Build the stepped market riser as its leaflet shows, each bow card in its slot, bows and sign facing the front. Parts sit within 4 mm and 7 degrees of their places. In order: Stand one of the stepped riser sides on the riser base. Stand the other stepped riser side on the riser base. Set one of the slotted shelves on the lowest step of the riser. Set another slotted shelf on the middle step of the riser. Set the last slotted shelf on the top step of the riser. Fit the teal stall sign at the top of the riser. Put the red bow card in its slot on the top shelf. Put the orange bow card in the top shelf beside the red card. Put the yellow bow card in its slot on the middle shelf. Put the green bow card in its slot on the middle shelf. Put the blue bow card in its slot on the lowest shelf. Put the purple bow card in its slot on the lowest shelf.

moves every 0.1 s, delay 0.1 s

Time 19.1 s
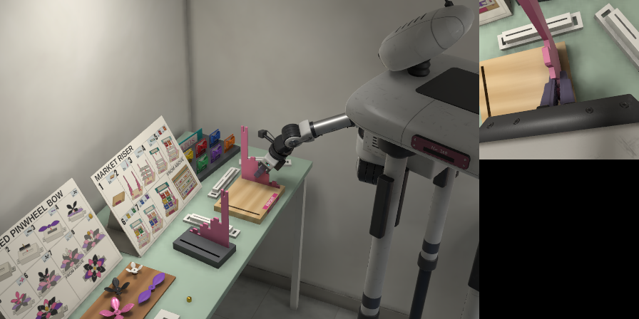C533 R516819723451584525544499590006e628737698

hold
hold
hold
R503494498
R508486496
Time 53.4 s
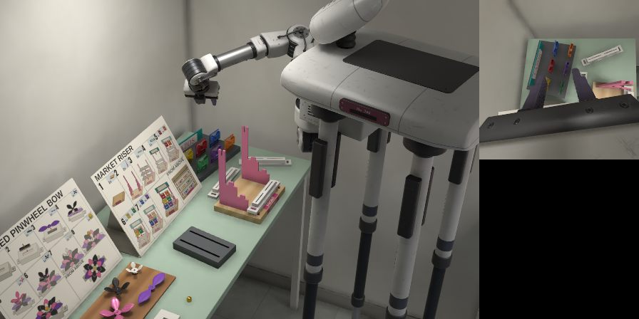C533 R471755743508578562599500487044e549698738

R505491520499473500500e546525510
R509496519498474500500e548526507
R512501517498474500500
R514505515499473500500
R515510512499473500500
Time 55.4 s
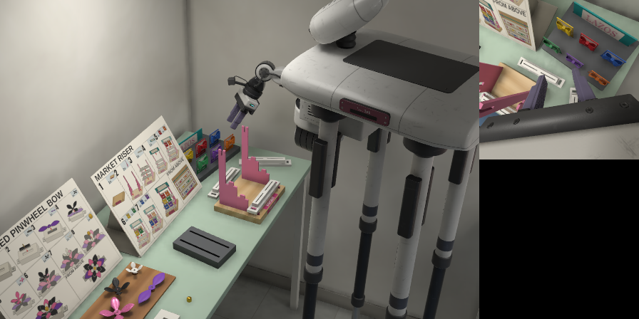C533 R492786753448584484471500596044e607751732

R505525492501474498500
R504525492501474498500
R503525492501473499500
R502525492501473499500
R501528490501474499500
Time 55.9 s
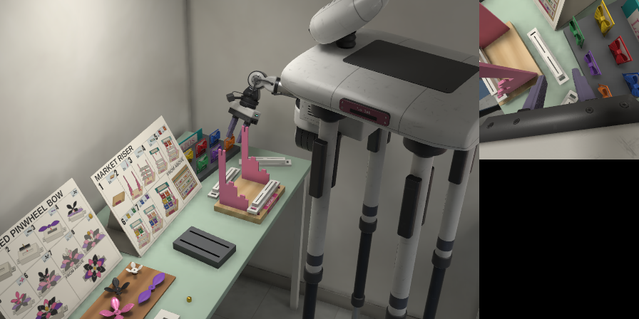C533 R495799748464586463429500570044e600757735

R499532489501476499500
R497531489501483499500
R495526491501490500500
R496515495
hold
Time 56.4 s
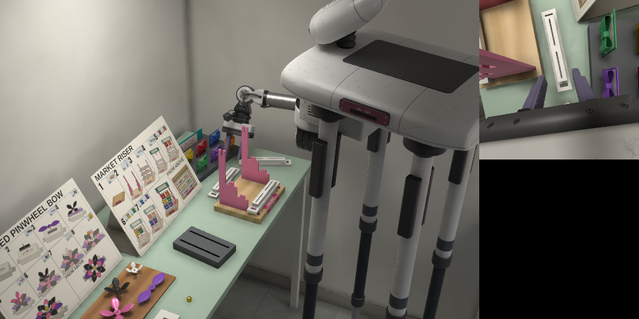C533 R493815743478587455410500543044e591763737

hold
hold
R499510496500500499500
R497520492
R495524489
R495523489
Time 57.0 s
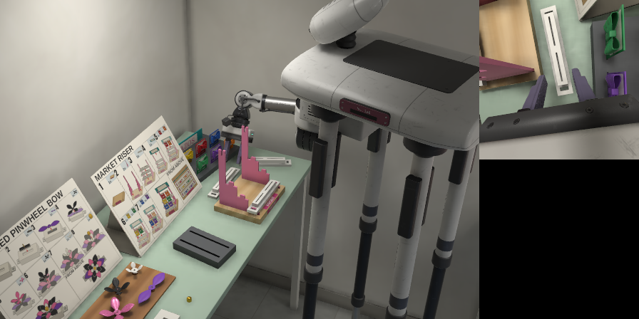C533 R492819741479587455410500543044e590765737

R496521490
R496518491
R497510495
hold
hold
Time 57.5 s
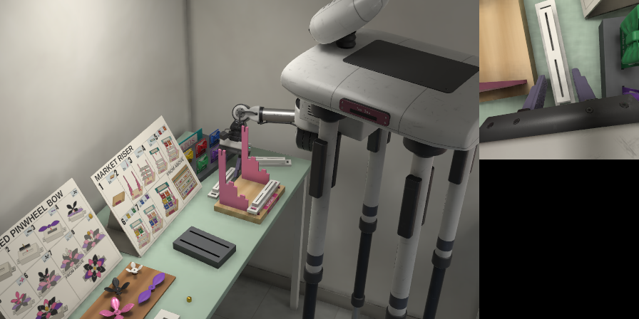C533 R490829736479587455410501543044e589770736

R500500500500500500460
R500500500500500500460
R500500500500500500460
hold
R500500500500500500490
R500501500500500500490
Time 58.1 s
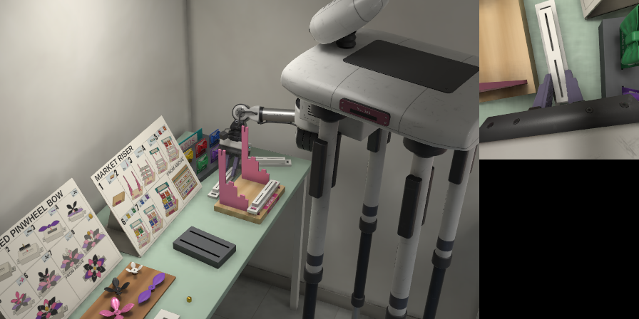C533 R490829736479587455410501543022e589770736

R500500500500500500490
R500492500500500500490
R500483500500500500478
R500480500
R500481500
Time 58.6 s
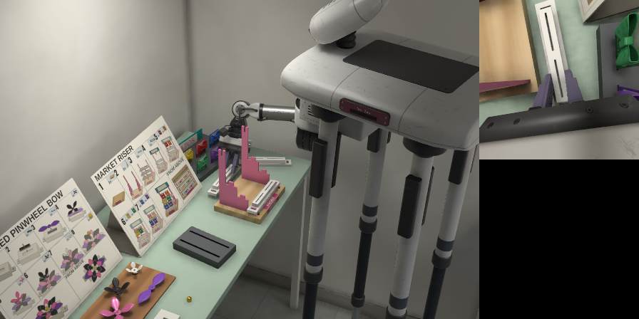C533 R490824736479587455410501543021e589768736

R500488500
hold
hold
hold
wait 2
R499488503
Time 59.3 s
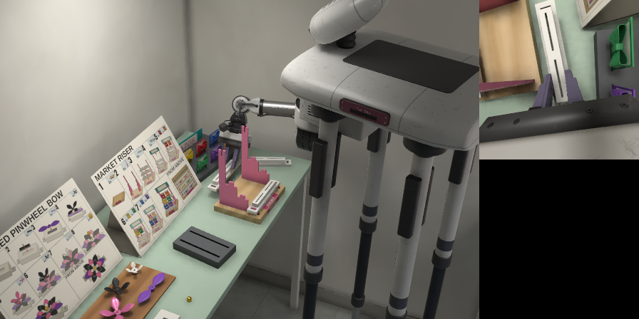C533 R490820736479587455410501543021e590766737

R497474506e497491504
R495460509
R495452510
R497447510
R498446508
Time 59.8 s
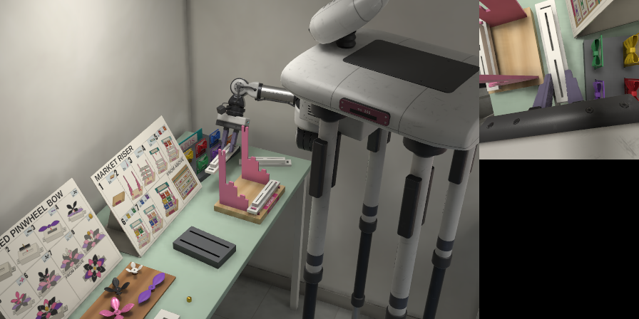C533 R488802741479587455410501544021e588759740

R501446505
R505446502500500500500
R510446499
R514447496
R519451490500500500500
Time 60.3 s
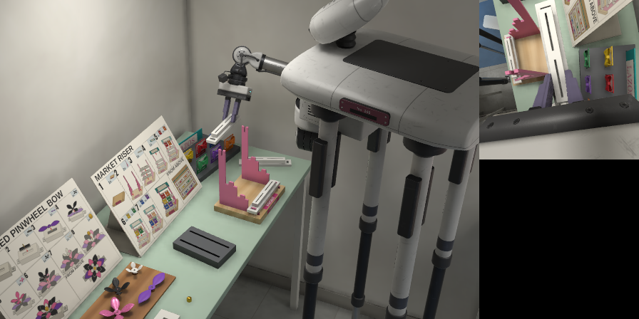C533 R491772742479587456410500544021e587744742

R523455484
R528465478
R532477474
R534492470
R533506467499501499500
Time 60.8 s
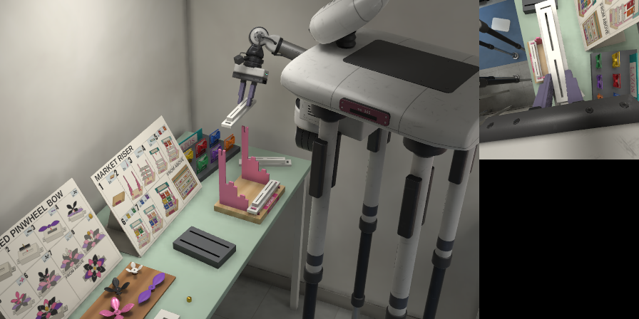C533 R506753731479587456410500544021e599735738

R530521467
R526533468500500500500e531523477
R521542471e529526476
R515546475
R509549479
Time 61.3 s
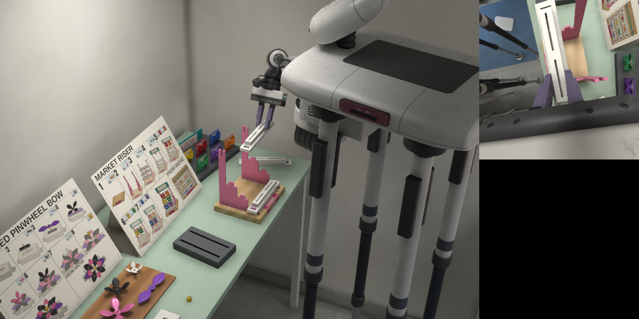C533 R520769714479587456410500545021e616745726

R504551483
R499551488
R495549492
R491540497
R490529500
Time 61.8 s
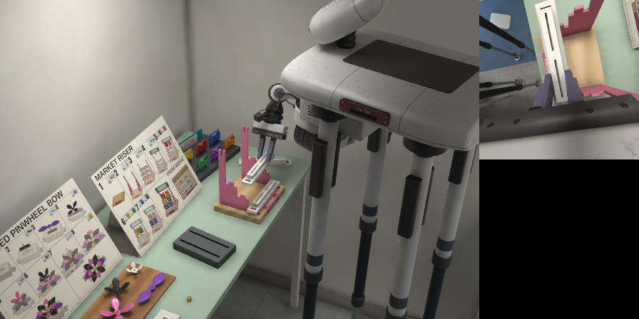C533 R520796707479587456410501544021e620761718

R493515501
R498504501
hold
hold
R498503502
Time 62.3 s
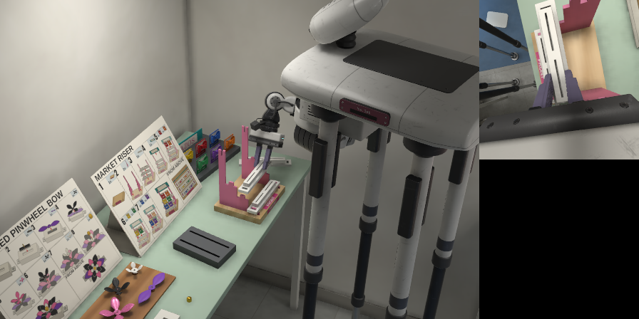C533 R518802708479587456410500544021e618765718

R497507503499501500500
R496508504
R497507504
R498507502
R499506501
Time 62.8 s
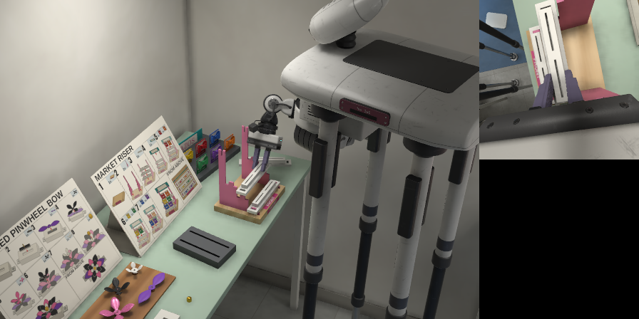C533 R516805709479587456411501545021e617766719

R500506500
R500507500
R500509500
R500509500
R500506500
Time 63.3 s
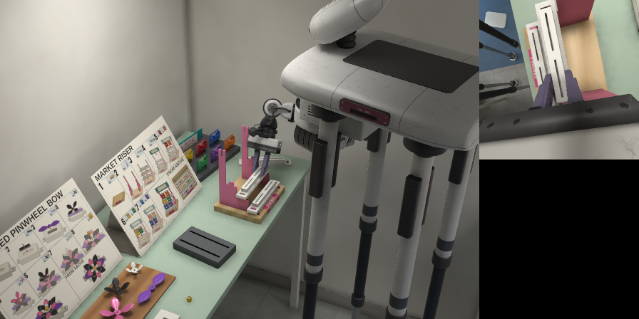C533 R516810709479587456411501545021e617768718

hold
hold
R500500500500500500512
hold
hold
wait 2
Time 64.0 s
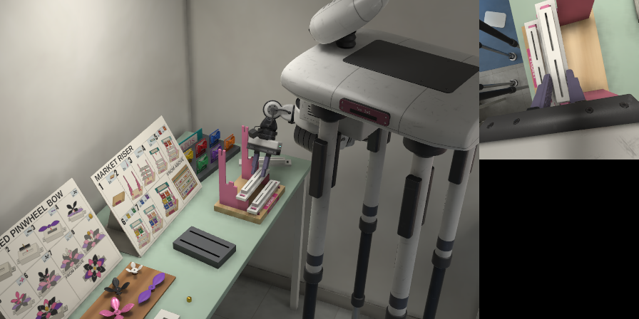C533 R516811709479587456411501545033e617769718

hold
R500498501
R502490505
R505482509
R507478508
R509475506500501500511
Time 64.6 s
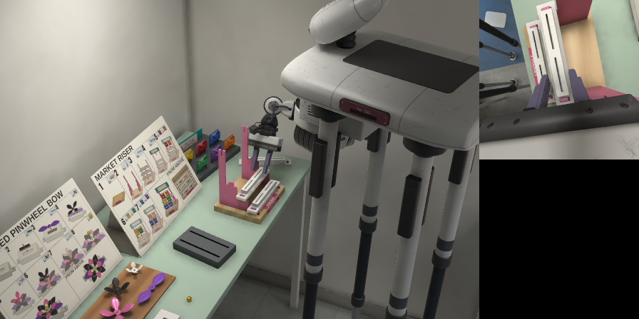C533 R517806711479587456411501545033e618766719

R511469506500506500500
R513463509500512500500
R513465515500516500500
R510472522500518500500
R506483530499519500500
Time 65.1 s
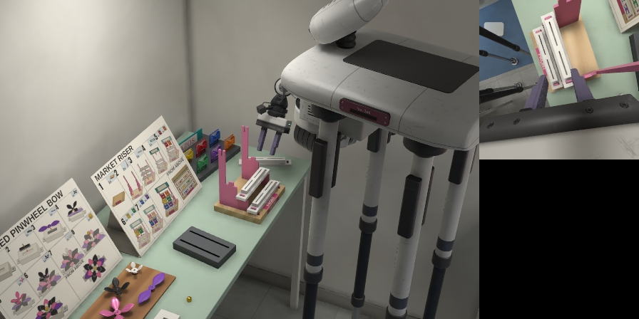C533 R523789716472587460419500558044e625758715

R503492535499519500500
R500502537500519500500
R498510537501519500500
R496517535500519500500
R494521534500519500500
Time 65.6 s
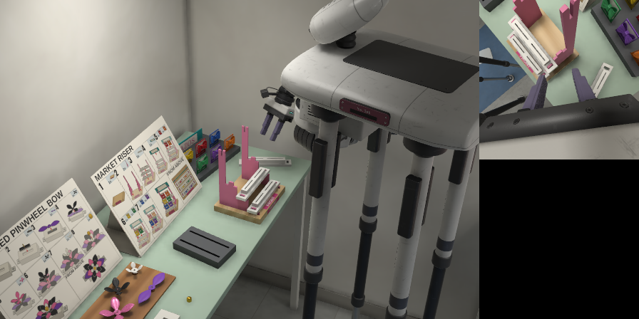C533 R524787735460587472444501583044e627755712

R493523531501519500500
R493525529501520501500e496516498
R493527527501520501500
R493529525501519500500
R492532523501518500500
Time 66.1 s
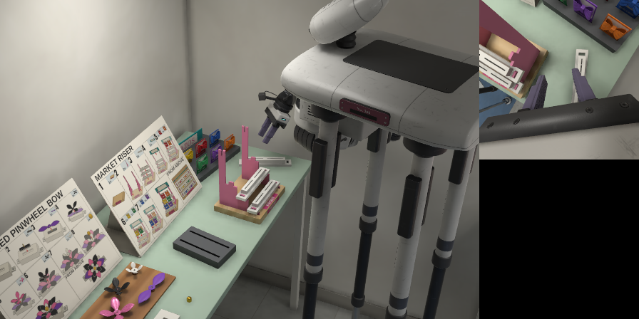C533 R521799752451587488477501597044e626762711

R490534521500517500500
R490530515500512500500
R490524509501506500500
R494514503
R498505501500501500500
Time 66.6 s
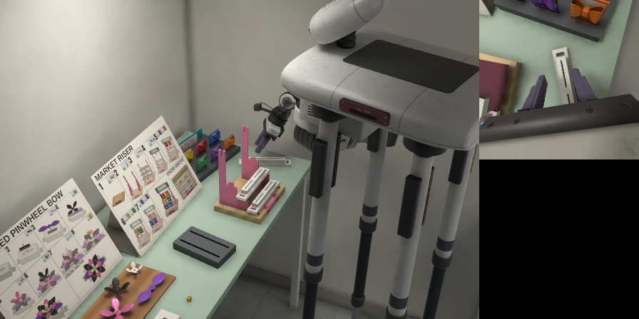C533 R516815761450587501502500600044e622769713

hold
hold
R495507501501500500500
R490515502
R488519502
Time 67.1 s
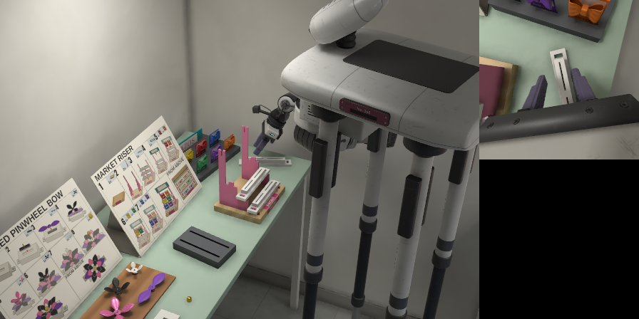C533 R515818762450587502503500600044e621770713

R488519502500499500500
R490517501
R491514500
R495509500
hold
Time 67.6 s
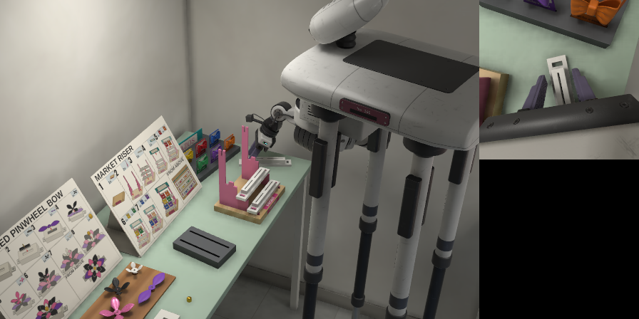C533 R509827762450587501502500600044e616774716

hold
R500499500501500500460
R500500500500500500460
R500500500500500500460
R500500500500500500463
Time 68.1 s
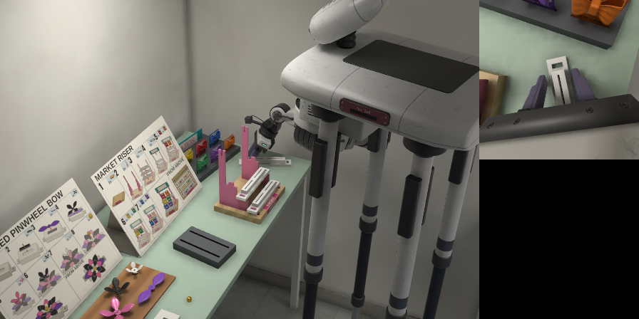C533 R508828762450587501502500600037e616775716

hold
hold
R500498500
R500491500e500500500
R500483500
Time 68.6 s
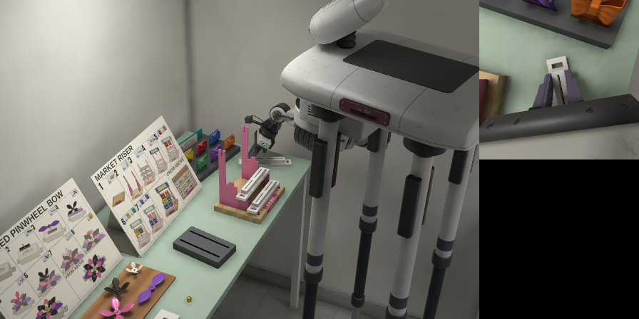C533 R508827762450587501502500600021e616775716

R500480500
R500481500
R500489500
R500496500
hold
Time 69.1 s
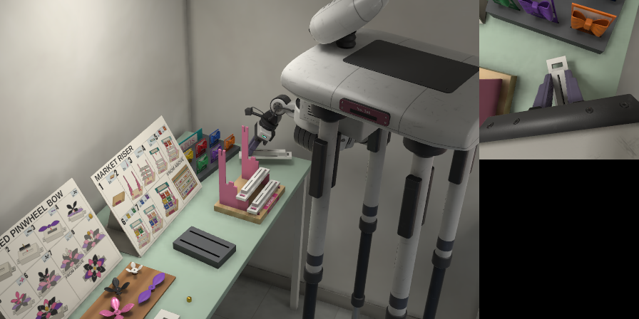C533 R508819762450587502502499600021e617772717

hold
R507491495
R514481490500499500500
R520471483500495500500
R521465478500489500500
R520464476500485500500
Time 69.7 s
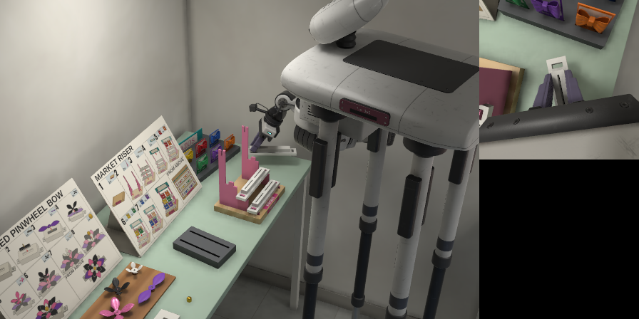C533 R514812758450587500499499600021e622768713

R517465475499483499500
R515466474499482499500
R513466473499481500500e506488497
R511466471499481500500
R508467470500481500500
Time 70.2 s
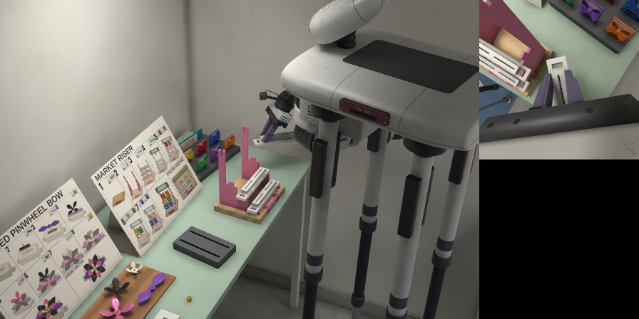C533 R523793744453587485469499595021e628759710

R504469468500481500500
R501471466499481500500
R495475463499482499500
R490480462499482499500
R484488461500481500500
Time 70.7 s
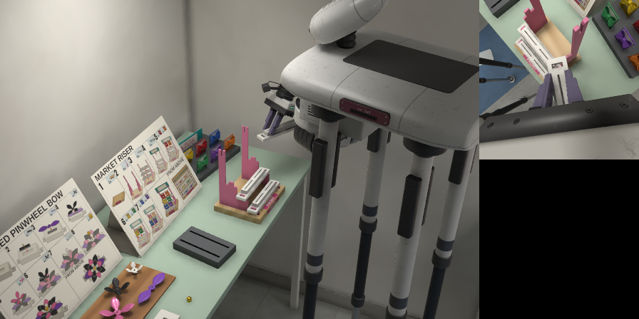C533 R524777727461587470439500579021e628752712

R479496462500481500500
R476504464499482500500
R475511466499483500500
R472518468500486500500
R470523469500489500500
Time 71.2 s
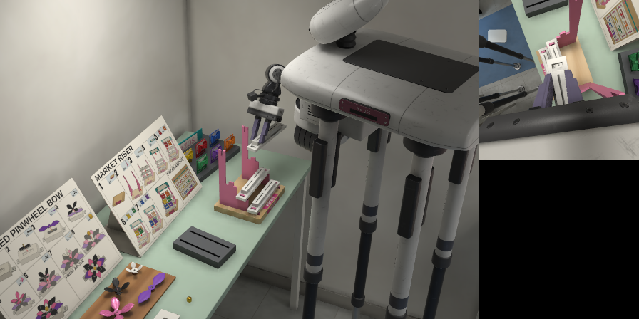C533 R513776706474587458416501554021e616750726

R471528471500494501500
R474529474
R480525481
R487519488
R494511495
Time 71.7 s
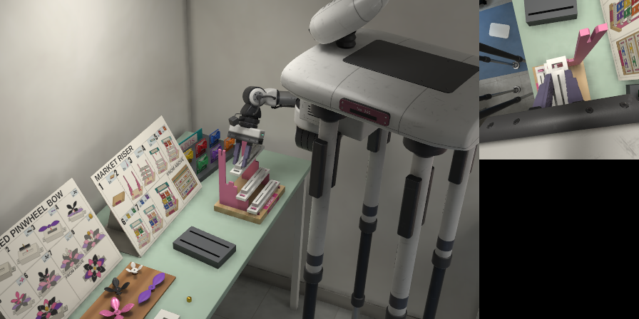C533 R499790692478587456411500545021e599756736

R498503499
hold
hold
R496504502
R493508503
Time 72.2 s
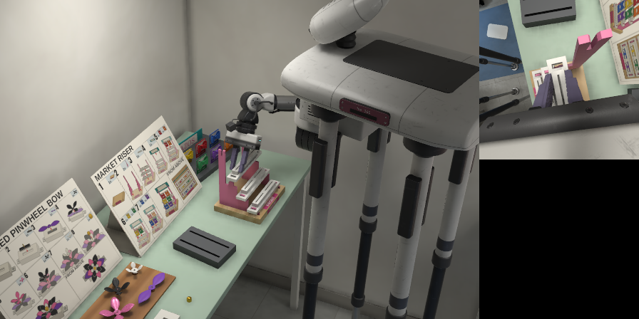C533 R497793690477587456411500545021e598757736

R495508503
R498506502500500500500
R500505500
R500507500
R500509500
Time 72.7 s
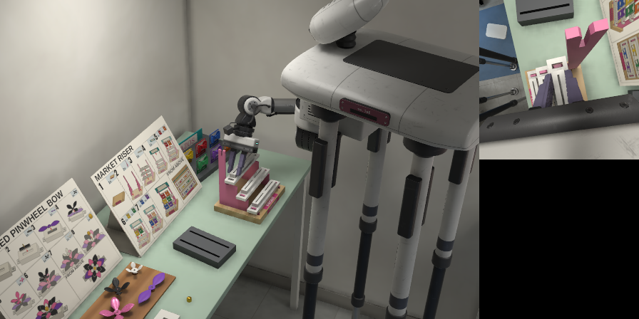C533 R495797691478587456411500545021e596759736

R500509500
R500506500
hold
R500501501
hold
R500501501500500499512
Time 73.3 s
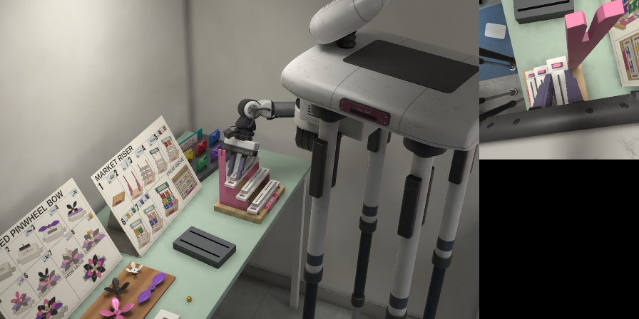C533 R495800691478587456411500545021e597760736

hold
hold
hold
hold
hold
R500498500
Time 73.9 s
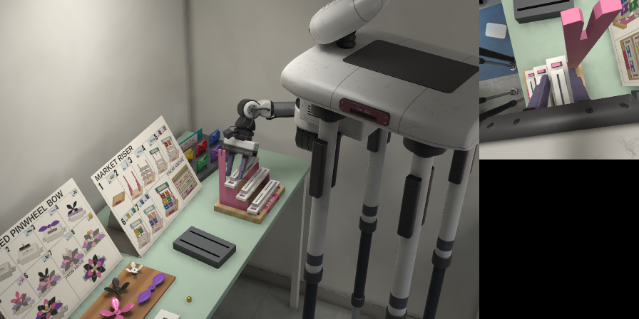C533 R495800691478587456411501545033e596760736

R502490505
R504481510
R502475513
R496472516
R486471523
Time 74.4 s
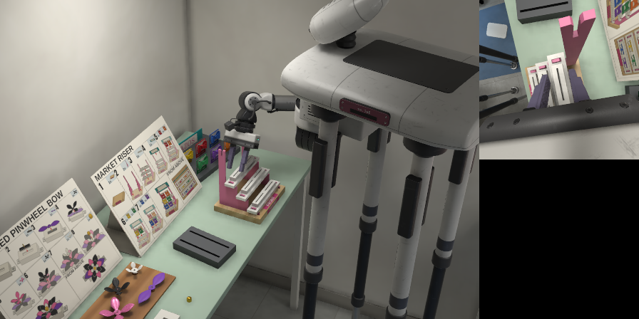C533 R496793695478587456411501545033e597756736

R477471532
R471475538
R470480541500501500500
R470486543500502501500
R470490545500503501500
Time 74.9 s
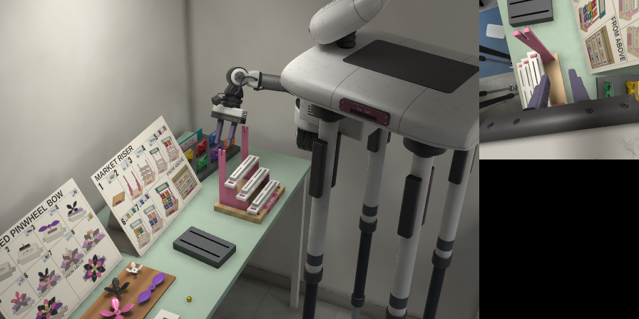C533 R484779712478587456411501545033e585748743

R470495547501503500500
R471500547501503500500
R472506547
R473510548501503500500
R475515548501503500500
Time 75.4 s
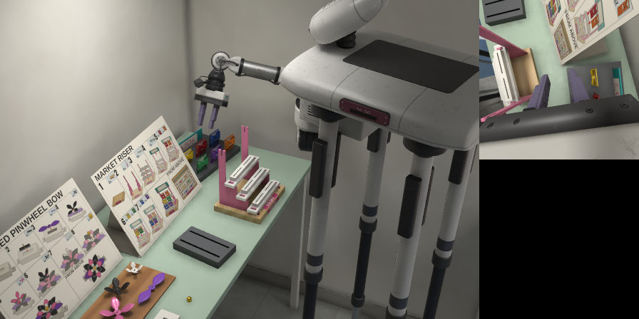C533 R468777737476587456413501549033e570744747

R477519548501503501500
R478524547501503501500
R480528545501503500500
R482532543501503500500
R485536541
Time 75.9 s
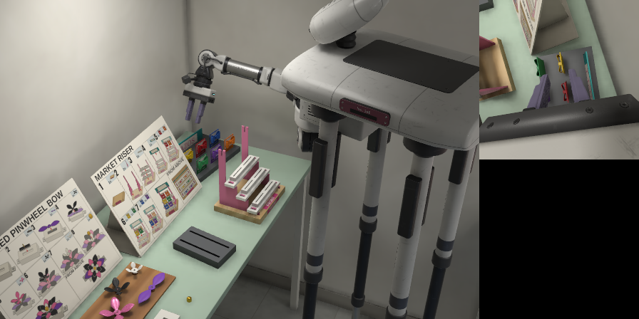C533 R456787763474587458415501553033e552746747

R488539538501502500500
R490540534501502500500
R493536525
R495528516
R498516508
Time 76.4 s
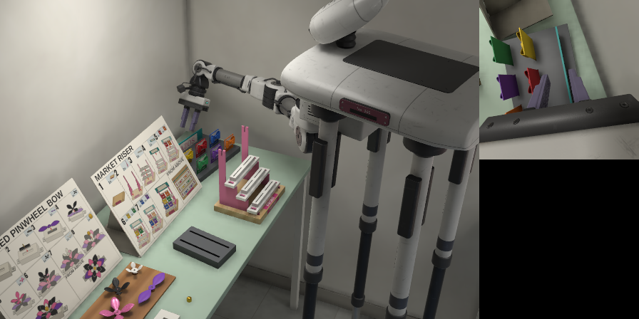C533 R449806781472587458417500556033e531751743

hold
hold
hold
R497510496
R494520491
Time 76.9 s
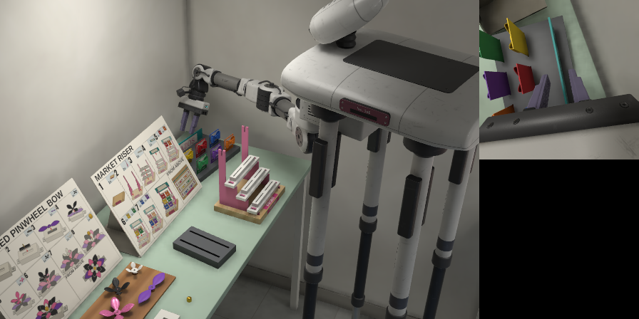C533 R449810783472587459417500556033e527752741

R493523489
R494522490
R494520491
R494518492
R496511495
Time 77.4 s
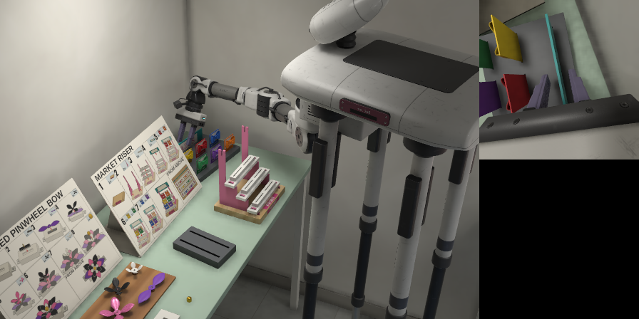C533 R446821778473587459417500556033e527758740

hold
hold
R500500500500501500467
hold
hold
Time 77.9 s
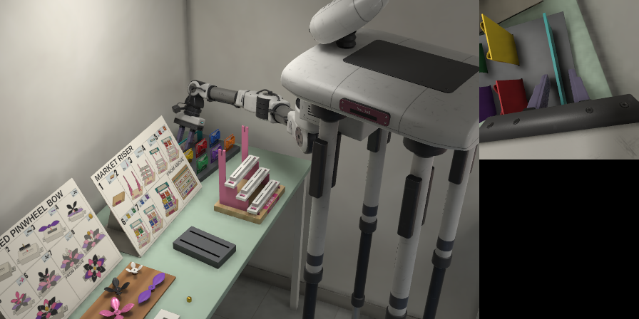C533 R444824777472587459417500556033e527759740

hold
hold
hold
hold
hold
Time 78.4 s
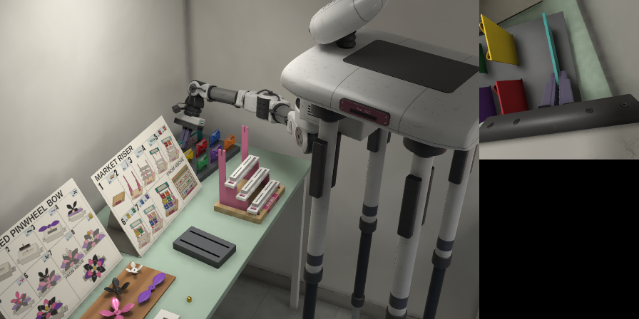C533 R444824777472587460417500556003e527759740

R500498500
R501489500
R501480501
R501476501500500499500
R500477500
R500486500
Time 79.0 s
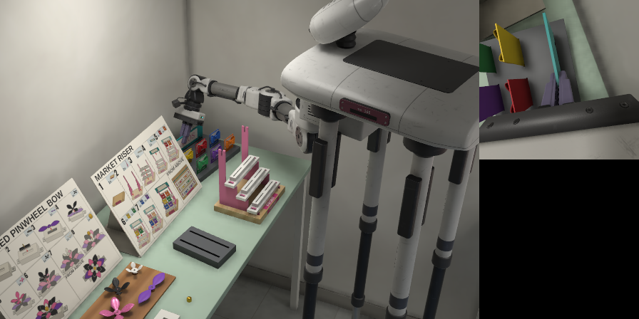C533 R445817777473587460417500556003e528756741

hold
hold
hold
hold
R506490494
R513479489
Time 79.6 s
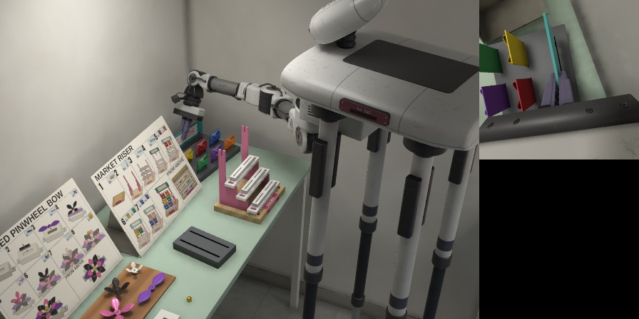C533 R445813777473587459417501556003e529754742

R520469483
R524464477500499500500
R526462474500498500500
R526461473499497500500
R526461471499497500500
